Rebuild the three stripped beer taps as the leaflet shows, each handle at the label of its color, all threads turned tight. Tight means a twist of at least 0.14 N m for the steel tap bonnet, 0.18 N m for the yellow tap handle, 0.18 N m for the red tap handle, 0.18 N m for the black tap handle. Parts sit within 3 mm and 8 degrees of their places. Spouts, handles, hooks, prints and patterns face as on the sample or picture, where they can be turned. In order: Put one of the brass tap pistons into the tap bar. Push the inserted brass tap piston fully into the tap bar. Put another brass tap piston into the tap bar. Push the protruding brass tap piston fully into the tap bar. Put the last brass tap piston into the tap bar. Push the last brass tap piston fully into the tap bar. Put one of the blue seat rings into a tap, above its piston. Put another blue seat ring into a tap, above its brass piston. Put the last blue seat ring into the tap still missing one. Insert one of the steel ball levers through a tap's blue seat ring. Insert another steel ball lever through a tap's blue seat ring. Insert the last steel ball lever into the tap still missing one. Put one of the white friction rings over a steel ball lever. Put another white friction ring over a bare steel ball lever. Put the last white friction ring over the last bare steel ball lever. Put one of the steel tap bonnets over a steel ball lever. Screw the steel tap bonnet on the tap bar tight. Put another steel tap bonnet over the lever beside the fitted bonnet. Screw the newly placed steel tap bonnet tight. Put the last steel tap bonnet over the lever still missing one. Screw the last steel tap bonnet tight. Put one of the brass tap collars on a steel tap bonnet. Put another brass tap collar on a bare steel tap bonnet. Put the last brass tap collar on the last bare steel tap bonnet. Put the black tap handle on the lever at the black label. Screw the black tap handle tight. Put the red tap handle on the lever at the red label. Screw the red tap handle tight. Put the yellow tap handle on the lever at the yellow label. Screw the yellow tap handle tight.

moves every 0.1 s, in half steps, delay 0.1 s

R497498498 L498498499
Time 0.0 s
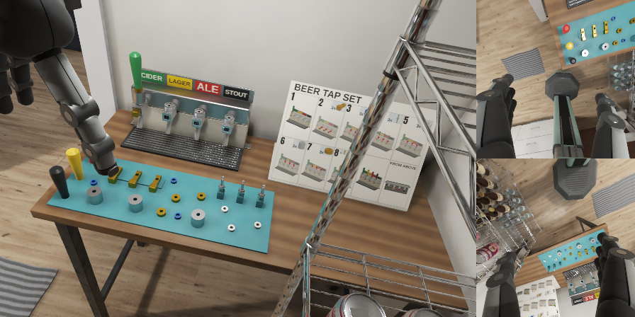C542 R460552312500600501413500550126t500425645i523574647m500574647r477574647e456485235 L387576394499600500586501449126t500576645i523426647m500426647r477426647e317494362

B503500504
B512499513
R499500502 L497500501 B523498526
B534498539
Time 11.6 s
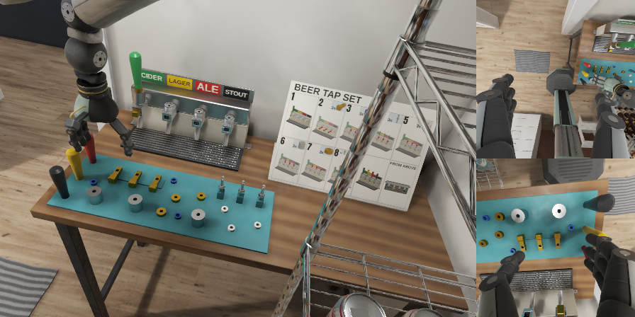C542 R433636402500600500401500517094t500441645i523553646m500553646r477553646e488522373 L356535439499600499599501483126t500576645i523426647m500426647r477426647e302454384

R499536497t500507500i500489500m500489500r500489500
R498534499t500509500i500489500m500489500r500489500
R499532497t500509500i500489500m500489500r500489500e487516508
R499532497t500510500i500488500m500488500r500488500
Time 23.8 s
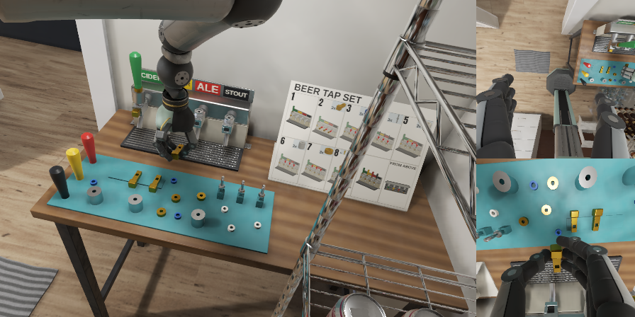C542 R474640409500600503401500516016t500484645i523510645m500517647r477515646e505525353 L357535439499600499599501483126t500576645i523426647m500426647r477426647e302454385

R414514487e466518542
R413516486500502500500e463518543
R414516487500502500500e461520543
R415516486e459524542
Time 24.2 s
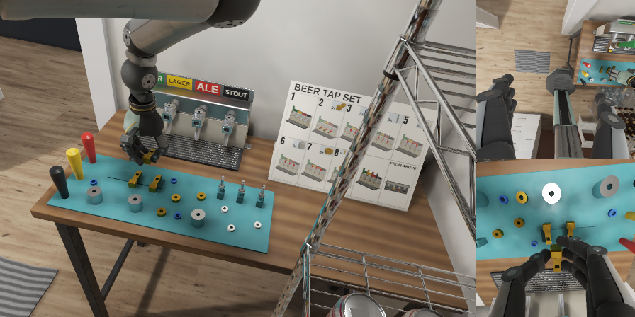C542 R456644406500600501401500517016t500484645i523510645m500517647r477515646e499528361 L357535439499600499599501483126t500576645i523426647m500426647r477426647e302453385

R415514486499500502500e457522541
R420516486
R430518489500502500500
R449522489
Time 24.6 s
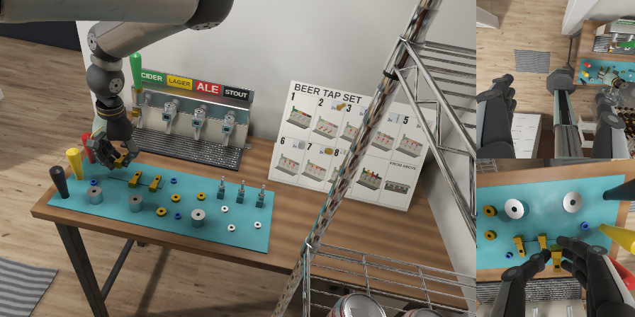C542 R438648404500600501401500517016t500484645i523510645m500517647r477515646e490533370 L356535439499600499599501483126t500576645i523426647m500426647r477426647e302454385

R475526495
R492528497
R500528500
R502528501
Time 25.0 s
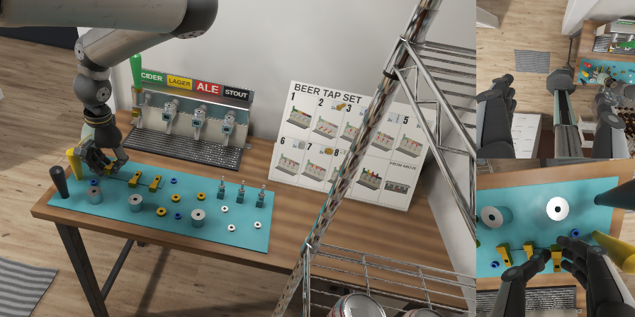C542 R433655404500600501402500518016t500484645i523510645m500517647r477515646e484539373 L356535439499600499599501483126t500576645i523426647m500426647r477426647e302454385

R502526501
R499526502
R499522502500500500500
R500518500
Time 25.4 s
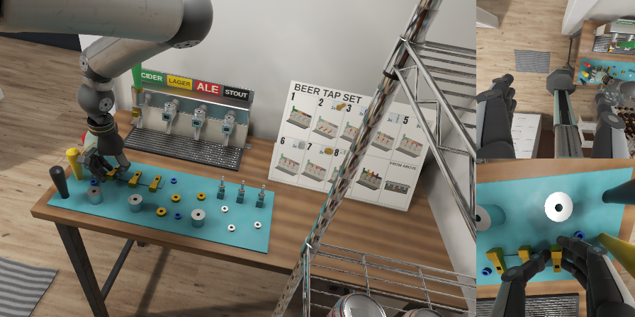C542 R433661404500600500402500517016t500484645i523510645m500517647r477515646e483542373 L356535439499600499599501483126t500576645i523426647m500426647r477426647e302454385

R498514499
R499508497
R501502498
hold
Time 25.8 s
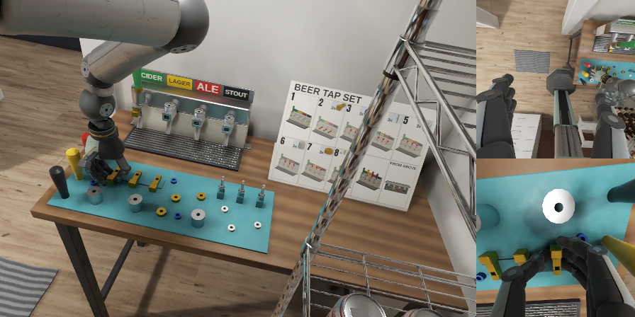C542 R433664404500600500402500517016t500484645i523510645m500517647r477515646e482544373 L356535439499600499599501483126t500576645i523426647m500426647r477426647e302454385

hold
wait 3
R501500498
hold
hold
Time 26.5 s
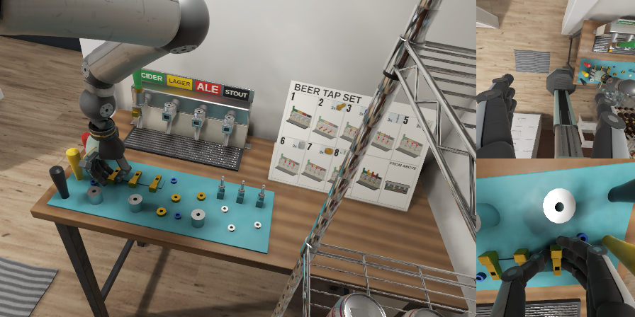C542 R433664404500600501402500517016t500484645i523510645m500517647r477515646e482544373 L356535439499600499599501483126t500576645i523426647m500426647r477426647e302454385

Rt500504499m500493498
Rt500501499m500498499
Rt500499500m500501500r500501500
Ri500501500
Rt500499500i500502500m500501500r500502500
Rt500499500m500501500
Rt500497500i500504500m500503500r500503500
Rt500493500i500509501m500506500r500507501
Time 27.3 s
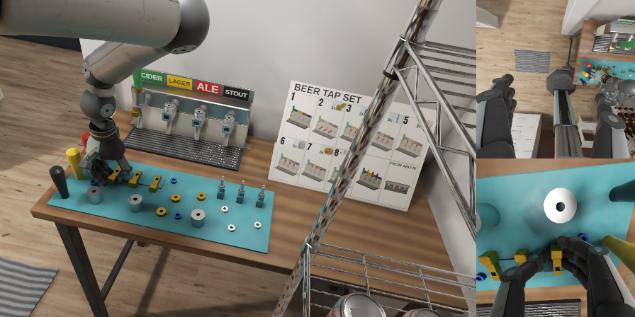C542 R433664404500600500402500518020t500482645i523512645m500519647r477517646e482545373 L356535439499600499599501483126t500576645i523426647m500426647r477426647e302454385

Rt500492500i500511501m500507500r500509501
Ri500509501m500504500r500508501
Ri500506501r500507501
Rr500503500
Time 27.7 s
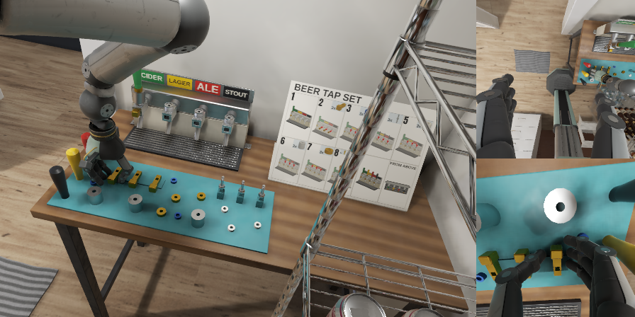C542 R433664404500600500402500518033t500475645i523522646m500525647r477525647e482545373 L356535439499600499599501483126t500576645i523426647m500426647r477426647e302454385

Rr500499500
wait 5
R501496498
R501486498
R499476497e501482506
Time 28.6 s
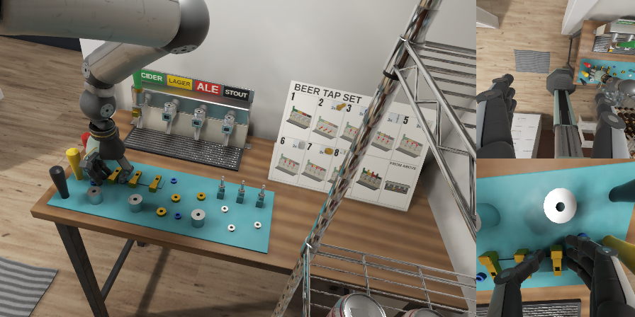C542 R433664404500600500402500517034t500474645i523524647m500525647r477525647e482544373 L356535439499600499599501483126t500576645i523426647m500426647r477426647e302454385

R498474499
R498480499
R498488499
hold
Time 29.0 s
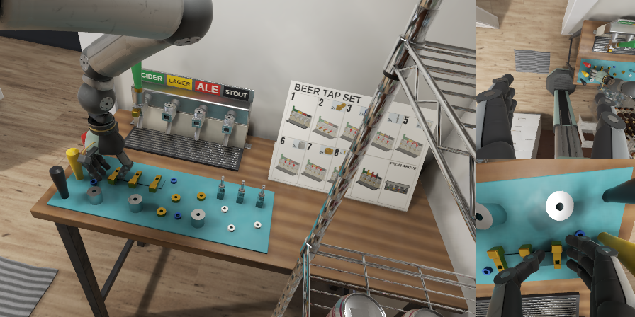C542 R433659404500600501402500517034t500474645i523524647m500525647r477525647e483541373 L356535439499600499599501483126t500576645i523426647m500426647r477426647e302453385

R499498497
hold
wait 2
R498512496498502499500t500502500i500499500m500498500r500498500
R497522493498504499500
